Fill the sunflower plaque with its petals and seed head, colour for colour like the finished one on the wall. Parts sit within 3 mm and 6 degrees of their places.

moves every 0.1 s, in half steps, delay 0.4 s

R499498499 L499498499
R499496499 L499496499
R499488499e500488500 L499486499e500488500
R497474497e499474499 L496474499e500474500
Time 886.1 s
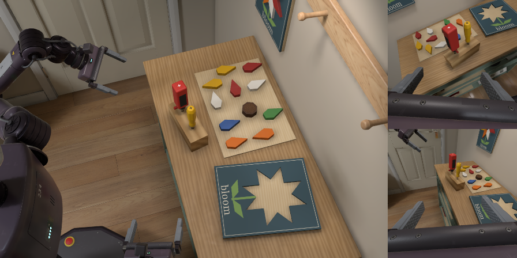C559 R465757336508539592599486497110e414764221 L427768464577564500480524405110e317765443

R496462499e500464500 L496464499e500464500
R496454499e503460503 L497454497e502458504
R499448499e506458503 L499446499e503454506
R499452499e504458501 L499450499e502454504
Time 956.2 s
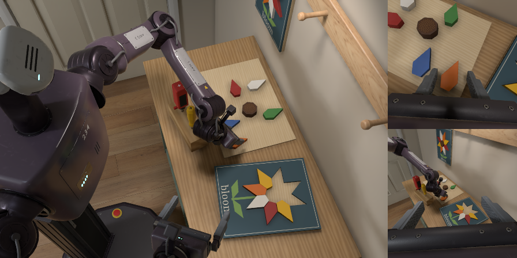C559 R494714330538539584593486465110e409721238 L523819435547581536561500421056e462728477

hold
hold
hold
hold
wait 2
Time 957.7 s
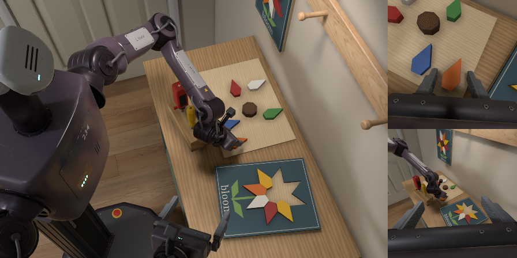C559 R494714330538539584593486465110e409721238 L523822435546581536561500421056e462729476

L497512500500500500460
L497506500499500499500
hold
L497498500500500500460
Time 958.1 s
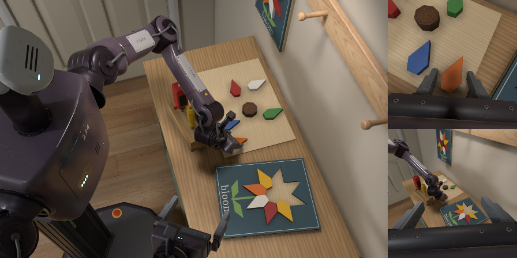C559 R494714330538539584593486465110e409721238 L523828435546581537562500422056e463731475

L499498499500500500490
L499498499500500500490
L497498500500500500490
hold
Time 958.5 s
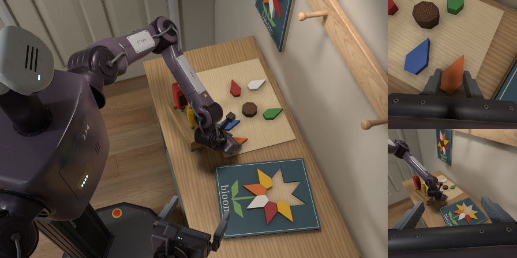C559 R494714330538539584593486465110e409721238 L523830435546581537562500422041e463732475

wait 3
L500480500
L501460499500502500500
L511446485500506500500
L524442468500510500500
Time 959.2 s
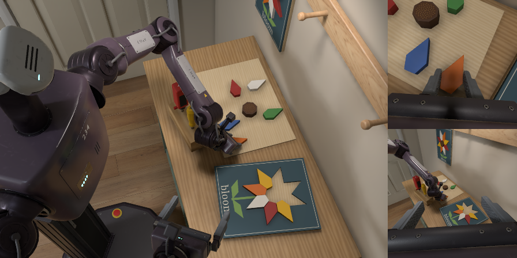C559 R494714330538539584593486465110e409721238 L523829435546581537562500422041e463732475

L543448445500514500500
L558458426500520500500e541520459
L565468415501524499500
L566478414501526499500
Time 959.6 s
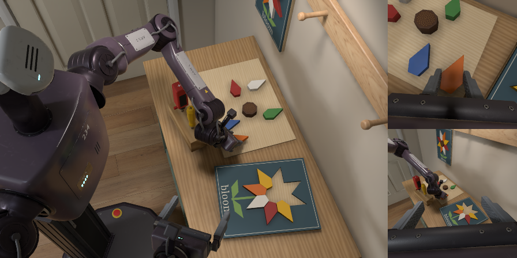C559 R494714330538539584593486465110e409721238 L524822434547581535560500420041e462730476

L566486414500526500500
L566490414500526500500
L563496414499524499500
L563502414499526499500
